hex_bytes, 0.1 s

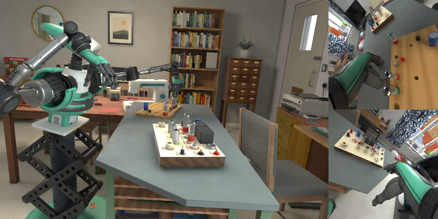R -241 146 936, 1 100 0, 99 -1 -15, 96, tips 15 -12 123, 21 106 124, 4 106 125, -13 107 122, -28 104 102. L 88 312 1724, 0 100 0, -19 0 98, 35, tips 15 -22 125, 24 -72 126, 7 -71 125, -10 -40 66, -22 -39 59. Base. Camera 433, 1 24 97, 100 -5 0

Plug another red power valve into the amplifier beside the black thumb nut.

8008008008008008000008008008008008008008008008008008008008008008008007F9860800800800AC87FE7DB80080082980080381A7F7800800800800800800800800800
